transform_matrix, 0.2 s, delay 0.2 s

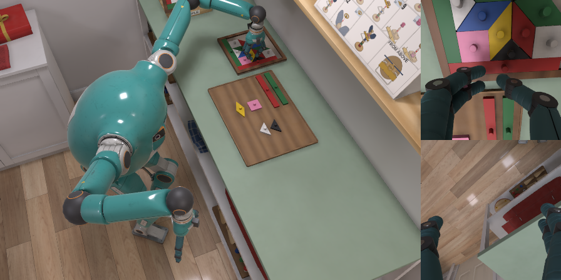R 407 -452 247, 0 0 -100, 0 100 0, 126, tips 0 -75 146, 12 74 147, -12 74 147. L 422 540 73, 0 0 -100, 86 51 0, 14, tips 0 16 146, 12 -15 147, -12 -15 147. Base. Camera 620 -884 1443, -16 54 -82, 96 26 -1
right matrix: -1.000 0.000 0.000 0.407 0.000 1.000 -0.001 -0.452 0.000 -0.001 -1.000 0.247; gripper: 0.126; thumb: 0.000 -0.075 0.146; index: 0.012 0.074 0.147; middle: -0.012 0.074 0.147
left matrix: -0.507 0.862 0.002 0.422 0.862 0.507 0.003 0.540 0.001 0.003 -1.000 0.073; gripper: 0.014; thumb: 0.000 0.016 0.146; index: 0.012 -0.015 0.147; middle: -0.012 -0.015 0.147
base: 0.000 0.000 0.000

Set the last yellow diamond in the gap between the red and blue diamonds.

right matrix: -1.000 0.000 0.000 0.407 0.000 1.000 0.000 -0.452 0.000 0.000 -1.000 0.247
left matrix: -0.632 0.775 -0.001 0.423 0.775 0.632 -0.006 0.447 -0.004 -0.004 -1.000 0.073
